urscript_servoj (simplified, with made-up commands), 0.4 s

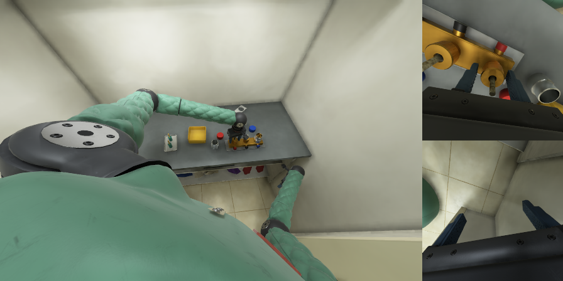R joints 17 -8 15 57 -12 -72 -80, 732 -233 577, 0 0 -100, 95 -30 0, 110. L joints 50 46 -83 101 58 -75 -70, 673 218 864, 0 -1 -100, -79 62 0, 54. Torso joints 931. Base. Head 34 55. Camera 123 44 1678, 46 31 -83, 56 -83 0
right: servoj([0.3025, -0.1378, 0.2531, 0.9885, -0.2125, -1.2495, -1.4034])
right: rq_move(0)
left: servoj([0.8804, 0.7986, -1.4412, 1.7675, 1.0170, -1.3021, -1.2224])
left: rq_move(129)
set_torso([0.931])
set_base([0.000, 0.000, 0.0000])
set_head([0.5912, 0.9673])

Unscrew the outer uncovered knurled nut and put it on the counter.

left: servoj([0.9851, 0.8014, -1.5795, 1.7648, 1.0675, -1.2395, -2.0917])
